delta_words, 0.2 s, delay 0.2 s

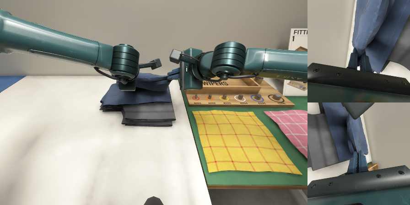R 62 225 441, -47 53 70, -1 -80 60, 3. L -91 244 466, -12 59 80, -1 80 -60, 8. Base. Head 0 38. Camera 1186, 0 61 79, 100 0 0

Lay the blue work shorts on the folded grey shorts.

R left 1 down 33 near 32 tipnear 2 open 1 L left 1 down 27 near 27 tipnear 2 close 4 B500500500 E500501
